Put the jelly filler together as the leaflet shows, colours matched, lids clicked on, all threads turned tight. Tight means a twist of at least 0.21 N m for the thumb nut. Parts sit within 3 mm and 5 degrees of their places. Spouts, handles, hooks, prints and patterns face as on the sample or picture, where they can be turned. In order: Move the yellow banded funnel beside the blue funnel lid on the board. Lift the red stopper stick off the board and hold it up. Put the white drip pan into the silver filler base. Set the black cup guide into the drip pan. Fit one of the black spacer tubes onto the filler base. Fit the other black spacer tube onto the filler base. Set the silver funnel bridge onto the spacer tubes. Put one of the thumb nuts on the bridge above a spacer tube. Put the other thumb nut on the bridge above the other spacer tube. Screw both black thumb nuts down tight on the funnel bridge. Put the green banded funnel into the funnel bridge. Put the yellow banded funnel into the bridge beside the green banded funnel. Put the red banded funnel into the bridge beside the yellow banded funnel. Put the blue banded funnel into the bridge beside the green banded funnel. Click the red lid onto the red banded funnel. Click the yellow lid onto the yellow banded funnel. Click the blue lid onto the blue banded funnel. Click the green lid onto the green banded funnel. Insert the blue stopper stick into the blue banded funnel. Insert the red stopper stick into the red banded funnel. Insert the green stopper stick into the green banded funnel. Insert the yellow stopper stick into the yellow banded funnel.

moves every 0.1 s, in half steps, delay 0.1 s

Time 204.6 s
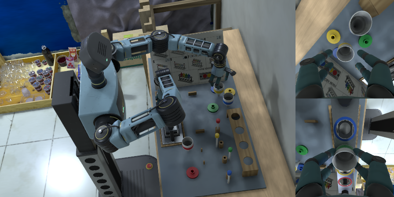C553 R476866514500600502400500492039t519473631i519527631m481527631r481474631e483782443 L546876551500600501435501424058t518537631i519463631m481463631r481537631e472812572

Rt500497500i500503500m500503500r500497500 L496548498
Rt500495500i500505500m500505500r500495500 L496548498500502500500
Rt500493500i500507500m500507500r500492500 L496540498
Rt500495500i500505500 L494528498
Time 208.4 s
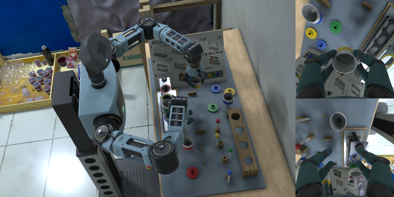C553 R494859475497595533400500492057t519463631i519537631m481536631r481464631e472786389 L506856539502600501409502458037t519527631i519474631m481473631r481527631e456807596

R534576418516502501500 L364450463500542504500
R519580451 L364450463500542504500
R508568474 L368454465500542504500
R503548490 L380462468500538502500
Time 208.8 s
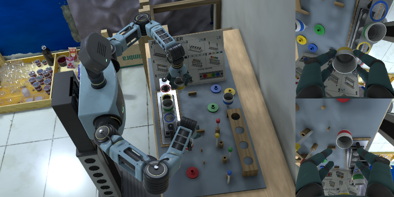C553 R497871467497592538400499493057t519463631i519537631m481536631r481464631e467795381 L486848533501600500402501480037t519527631i519474631m481473631r481527631e452804601

R498532498500500500500 L398476473500532502500e494486506
R498518500e507502509 L427498481500522502500
L455518487500514504500
L478526493
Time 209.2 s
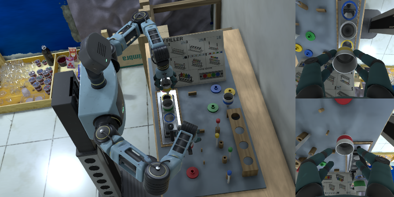C553 R497874466497592538400499492057t519463631i519537631m481536631r481464631e468796381 L475848530501600500400501492037t519527631i519474631m481473631r481527631e451803602

L490524497
hold
L496506500500500500500
L496502500
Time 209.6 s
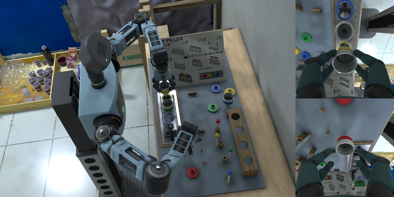C553 R497874466497592538400499493057t519463631i519537631m481536631r481464631e468795382 L474850530500600500400500492037t519527631i519474631m481473631r481527631e451804602

R498498500
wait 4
L500500502t499492498i501510498m501512497r501488497
hold
hold
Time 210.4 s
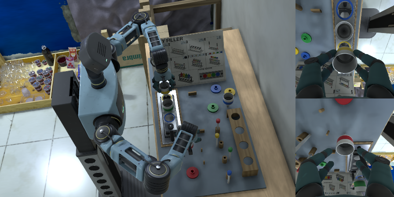C553 R497874466497592538400499493057t519463631i519537631m481536631r481464631e468795382 L474850530500600500400500492037t518527631i519474631m481472631r481527631e450804602

hold
L500514500502500500500
L500530500
L502554500
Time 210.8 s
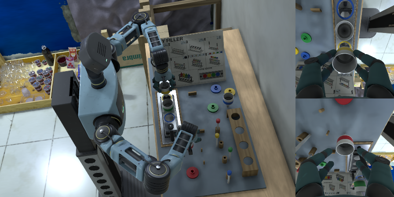C553 R497874466497592538400499493057t519463631i519537631m481536631r481464631e468795382 L475853530500600501400500492037t518527631i519474631m481472631r481527631e451805602

L502570500502500500500
L500570500
L498560500
L498542500
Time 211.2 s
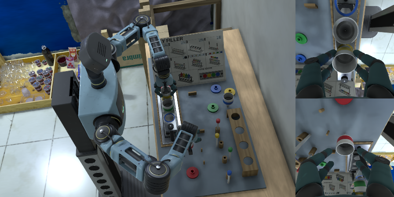C553 R498874466497592538400499493057t519463631i519537631m481536631r481464631e468795382 L475864530499600502400499492037t518527631i519474631m481472631r481527631e451809601

L498528500
L498514500
hold
hold
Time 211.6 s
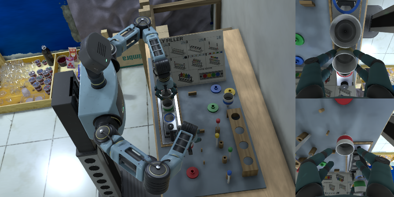C553 R497874466497592538400499493057t519463631i519537631m481536631r481464631e468795382 L475866530500600502400500492037t518527631i519474631m481472631r481527631e450811601

hold
R496510500 Lt500496499i500505499m500506499r500494499
R496522502 Lt500501500i500501500m500501500r500501500
R496538502498500498500 Lt500502500i500498500m500498500r500502500
R496548502 Lt500504500i500496500m500496500r500504500
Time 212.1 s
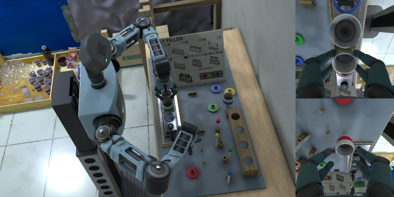C553 R497877467497593538400499493057t519463631i519537631m481536631r481464631e468796382 L475866530500600502400500492040t518529631i519473631m481471631r481529631e450811601

R496548500 Lt500506500i500492500m500493500r500506500
R496540500 L498500500t500507500i500492500r500507500
R496528500 Lt500504500i500495500m500496500r500504500
R498518500 Lm500499500
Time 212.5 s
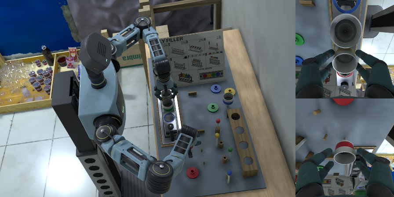C553 R497884467497593537400500492057t519463631i519537631m481536631r481464631e470799384 L475866530500600502400500492054t518535631i519465631m481465631r481535631e450811601

R498510500
hold
hold
Rt500506500i500494500m500494500r500506500
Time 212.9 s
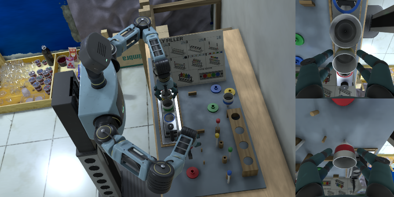C553 R497885467497593537400500492057t519463631i519537631m481536631r481464631e470800384 L475866530500600502400500492054t518535631i519465631m481465631r481535631e450811601

Rt500502500i500498500m500498500r500502500
Rt500505500i500492499m500492499r500508499
Rt500505500i500495500m500495500r500505500
Ri500495500m500495500
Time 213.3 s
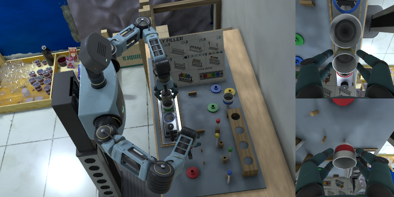C553 R497885467497593537400500493048t519468631i519532631m481532631r481468630e470800384 L475866530500600502400500492054t518535631i519465631m481465631r481535631e450811601

Rt500504500i500496500m500495500r500500501
Rt500500501i500500501m500499500
Rt500503499i500495499m500495499r500506499
Rt500507498i500490498m500490498r500512497
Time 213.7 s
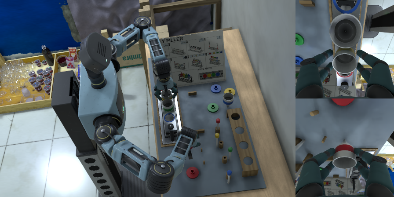C553 R497885467497593537400500493043t519470631i519529631m481529631r481469631e470800384 L475866530500600502400500492054t518535631i519465631m481465631r481535631e450811601

Rt500508498i500488497m500488497r500513497
hold
hold
R498482500t500507499i500489498m500488498r500512498 L498482500
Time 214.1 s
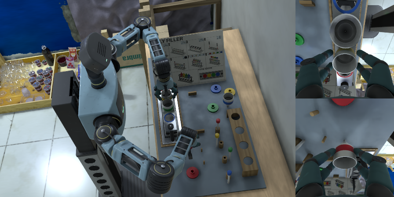C553 R497885467497593537400500493040t519472630i519528631m481528631r481472630e470800384 L475866530500600502400500492054t518535631i519465631m481465631r481535631e450811601

R500462504i500488498 L498464502
R505432518 L503442510
R513412539i500488497m500487497 L510430525
R525412572 L528438556
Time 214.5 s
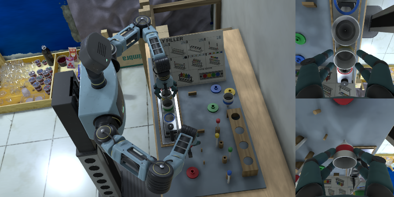C553 R498879468498593537400500493039t519472630i519528631m481528631r481472631e470797384 L476861531500600502400500492054t518535631i519465631m481465631r481535631e450808602

R535422601e553462576 L546456587
R536434619 L560470614
R531442628 L568478627
R521446628 L569480631500500498500
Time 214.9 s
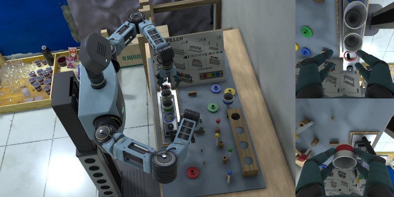C553 R504866486497593537400500492039t519472631i519527631m481528631r481471631e479791397 L484853547499600501400499492054t518535631i519465631m481465631r481535631e441805608

R510448625 L569482631
R496448626 L569480631500500498500
R481446629 L567482631500500498500
R465444632 L564482623
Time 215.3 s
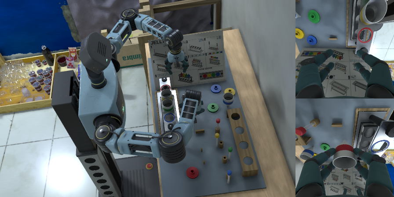C553 R505859503497593536400500492039t519472631i519527631m481528631r481471631e484788414 L494851565499600500400500492054t518535631i519465631m481465631r481535631e434803611

R451444629 L559484612500500498500
R442448612 L544488585
R437452596 L530492558e506494498
R426454587 L516494531e506492498
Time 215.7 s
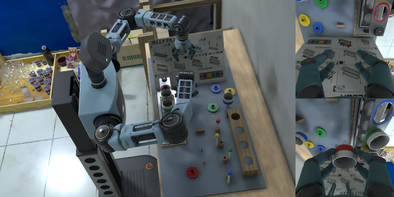C553 R498850523497593536400500492039t519472631i519527631m481528631r481471631e485784430 L503849582500600499400500492054t518535631i519465631m481465631r481535631e433803611

R416450585
R408452580
R407458574
R414486562
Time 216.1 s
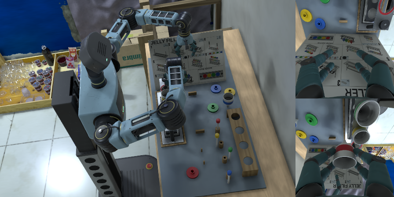C553 R485843537498593536400500493039t519472631i519527631m481528631r481471631e483779442 L505848585500600500400500492054t518535631i519465631m481465631r481535631e433802611

R427516549
R448540531e489504543
R471548516
R486542505
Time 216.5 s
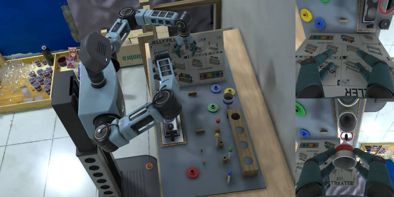C553 R474845545498593537400500493039t519472631i519527631m481528631r481471631e480779450 L505848585500600500400500492054t518535631i519465631m481465631r481535631e433802611

R494530500
hold
R498508498 L498498498
hold
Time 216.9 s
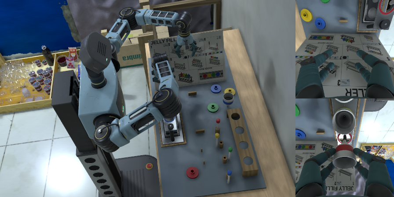C553 R474850545497593537400500493039t519472631i519527631m481528631r481471631e480780451 L505848585500600500400500492054t518535631i519465631m481465631r481535631e433802611

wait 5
R498498496 L498498496
hold
hold
R496498496 L498498496
hold
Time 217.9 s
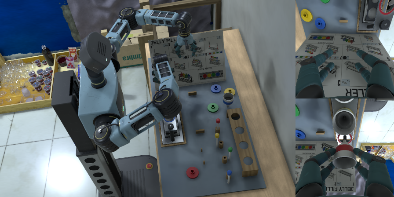C553 R474850545497593537400500493039t519472631i519527631m481528631r481471631e481780450 L505848585500600500400500492054t518535631i519465631m481465631r481535631e433802611

hold
hold
R498512498
R498528496i501489497m501488497r501513497
R498552496
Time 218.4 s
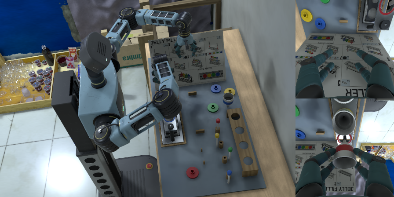C553 R474851545497593537400500493039t519472631i519527631m481528631r481471631e481781451 L505848585500600500400500492054t518535631i519465631m481465631r481535631e434802611

R498568496
R498568498
R498558498
R496540498
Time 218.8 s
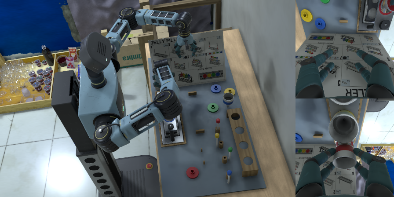C553 R474862545497593537400500492039t519472631i519527631m481528631r481472631e481785453 L505848585500600500400500492054t518535631i519465631m481465631r481535631e434802611

R496526496
R498514496
hold
R498502498
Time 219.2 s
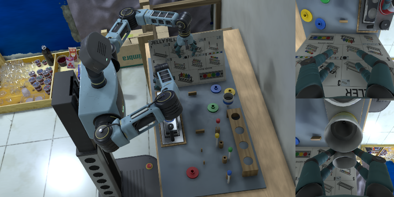C553 R474866545497593537400500493039t519472631i519527631m481528631r481472631e481787453 L505848585500600500400500492054t518535631i519465631m481465631r481535631e434802611

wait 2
Rt500504500i500494499m500494499r500507499
Rt500501500i500500501m500501500r500501500
Rt500498500i500502500m500502500r500498500
Rt500496500i500504500m500504500r500496500
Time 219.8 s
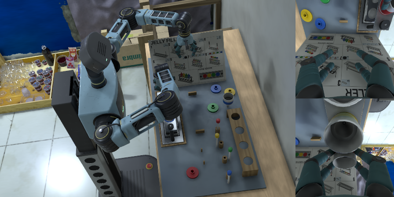C553 R474866545497593537400500493042t519471631i519529631m481530631r481470631e481787453 L505848585500600500400500492054t518535631i519465631m481465631r481535631e434802611

Rt500494500i500506500m500505500r500494500
Rt500495500i500506500m500505500r500494500
Ri500504500m500503500r500497500
hold
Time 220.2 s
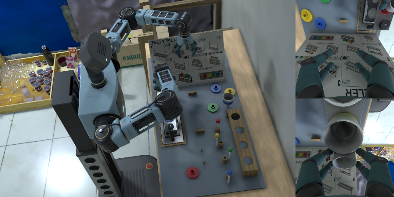C553 R474866545497593537400500493054t519465631i519535631m481535631r481465631e481787453 L505848585500600500400500492054t518535631i519465631m481465631r481535631e434802611

R498490498 L500498496500498500500t500502500i500498500m500498500r500502500
R498472498 L502500494500492500500
R498442494 L507500488498482498500
R501408488 L511504483498470498500
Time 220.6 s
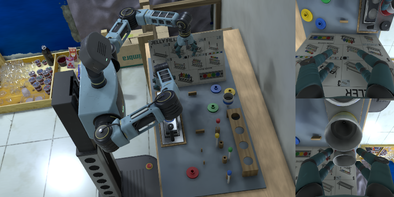C553 R474861545498593537400500493054t519465631i519535631m481535631r481465631e481785452 L506848584500600500401500487057t518537631i519464631m481464631r481536631e434802611

R506396468502498500500 L516504477496460498500
R512410435504496502500 L520506473496452498500
R521444399504494502500t499511500i500489500m500489500r500512500 L522506471494450498500
R527480373506490502500t499503500i500495500m500495500r500505500 L522508471494448498500
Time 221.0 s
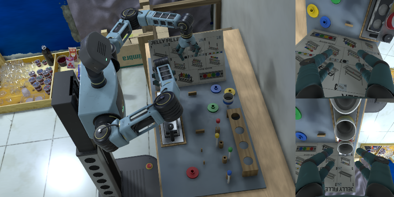C553 R476848535496592539400500491045t519470631i519531631m481531631r481469631e482779441 L509850580502600498407501462058t518537631i519463631m481463631r481536631e437803610

R530510358506490502500t500503500 L522508469494450498500
R530526352506488502500t500505500i500495500m500495500r500505500 L522508471494448500500
R530532352506488502500t500505500 L522508473494448500500
R530534350504488502500t500505500i500495500m500495500r500505500 L522508473494448500500
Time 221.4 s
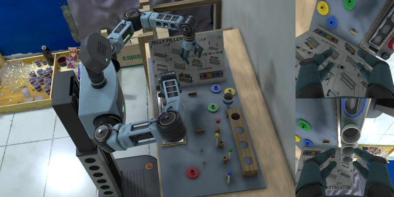C553 R481850515494591542401500485037t519474631i519527631m481526631r481474631e483782418 L513851576503600495419500441058t518537631i519463631m481463631r481536631e440804608

R530534350504490502500i500496499m500496499r500504499 L522508473494450500500
R530536350504490502500t500506499i500491498m500491498r500509498e449542360 L522506471494450500500
R530536350506490502500t500502500i500497500m500497500r500503500e437540369 L522506471494450500500
R530536348506488502500t500500501i500501501m500501501r500499501 L522506471494448500500
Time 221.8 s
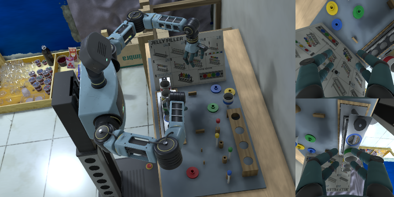C553 R486855492490589544402499480025t519479630i519520630m481520630r481480630e477788395 L517852572504600493439497421058t518537631i519463631m481463631r481536631e444805606

R530536348506488502500t500498501m500504501 L522508473492448499500
R530536350506490502500 L520508471492450501500
R530536350506490502500 L522508473492450501500
R532536350506490502500r500499500 L522508473492450501500
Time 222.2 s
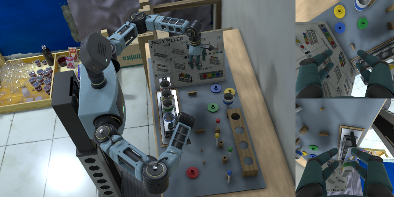C553 R492861469487587547403499474030t518477631i519523631m481523631r481477631e463795377 L520854568506599490463493407058t518537631i519463631m481463631r481536631e447806604

R530542352506490502500 L522508473492450501500
R530554356504490502500 L522508473492448501500
R525572373504492500500 L522508473492448501500
R519592401502492500500 L522508475492450503500e521500483
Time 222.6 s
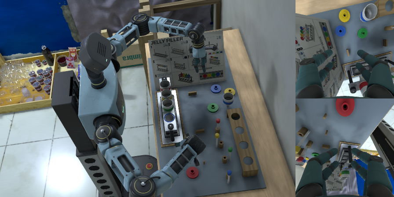C553 R498870445483585550405499469030t518477631i519523631m481524631r481476631e452800369 L525855563508599488494488401058t518537631i519463631m481463631r481536631e450807602

R510600435 L522508475492450503500
R504590464e517514509 L522508475490450503500
R501568484e515510509 L522508475490450503500
R498544494 L520508475490450503500
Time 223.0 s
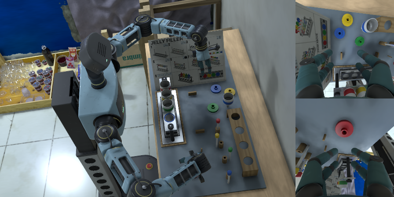C553 R499882439482585550406499467030t518477631i519523631m481524631r481476631e453804370 L528857560509599486519484403058t518537631i519463631m481463631r481536631e453807599

R498526498 L522508473490450505500
L522508473490450505500
L522508473490450505500
L522508475490450505500
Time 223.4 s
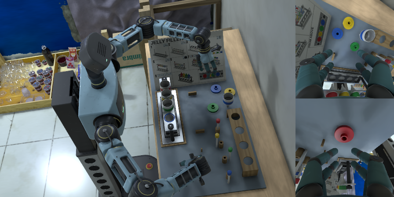C553 R499886438482585550406499467030t518477631i519523631m481524631r481476631e454804370 L533858555511598483548480415058t518537631i519463631m481463631r481536631e456808596

L522508475490450505500
L520508475490450505500
L520508473490450505500
L522508473489450507500
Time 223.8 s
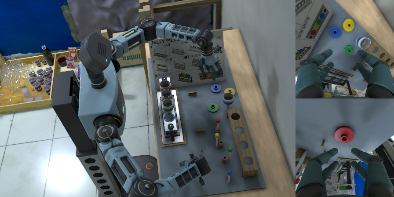C553 R499886438482585550406499467030t518477631i519523631m481524631r481476631e454804370 L536860551513597480570477432058t518537631i519463631m481463631r481536631e459809594

L522508473487450507500
L522508475487450507500
L522508475487450507500
L522508475487450507500
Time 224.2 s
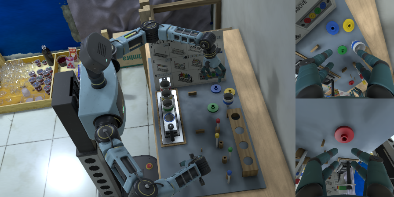C553 R499886438482585550406499467030t518477631i519523631m481524631r481476631e454804370 L540861547514596478587477456058t518537631i519463631m481463631r481536631e462810590

L522508475487450507500
L522508475487452507500
L522508475487452509500
L522508473487452509500
